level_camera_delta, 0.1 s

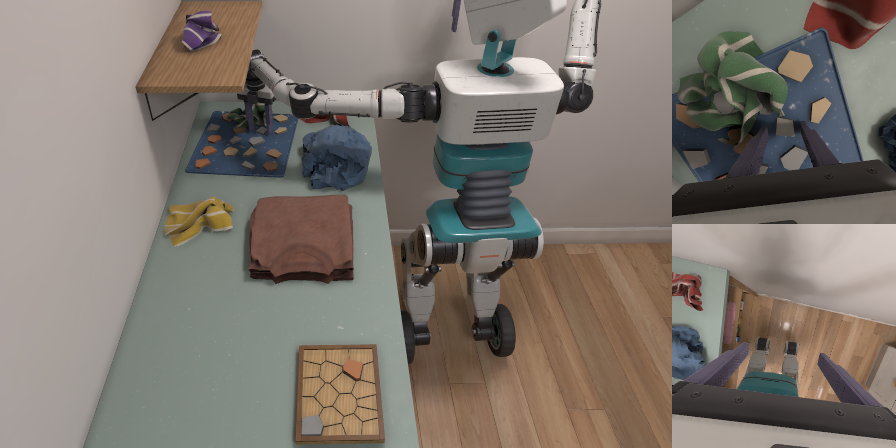R 453 686 1725, 0 100 0, 100 0 9, 128. L -270 1038 1671, 0 100 -1, 95 0 -31, 59. Base. Camera 1060, 0 67 74, 100 0 0

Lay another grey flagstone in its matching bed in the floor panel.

R500500500 L500500501500500500460 B500500500
